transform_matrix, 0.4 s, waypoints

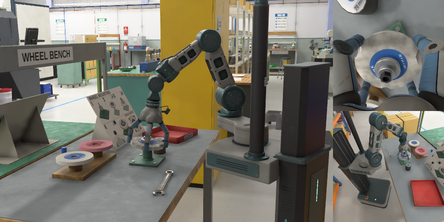R 454 210 94, 12 9 -99, -67 75 -2, 142, tips 0 -80 158, 81 0 158, 0 81 158, -81 0 158. Base. Camera -749 1356 550, 68 -71 -19, -73 -69 -1
matrix: -0.735 -0.666 0.124 0.454 -0.661 0.745 0.086 0.210 -0.149 -0.019 -0.989 0.094; gripper: 0.142; thumb: 0.000 -0.080 0.158; index: 0.081 0.000 0.158; middle: 0.000 0.081 0.158; ring: -0.081 0.000 0.158
base: 0.000 0.000 0.000

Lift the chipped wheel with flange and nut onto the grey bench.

matrix: -0.745 -0.665 0.046 0.456 -0.665 0.747 0.030 0.211 -0.054 -0.009 -0.998 0.096; gripper: 0.127; thumb: 0.000 -0.046 0.159; index: 0.027 0.000 0.155; middle: 0.000 0.028 0.156; ring: -0.027 0.000 0.156
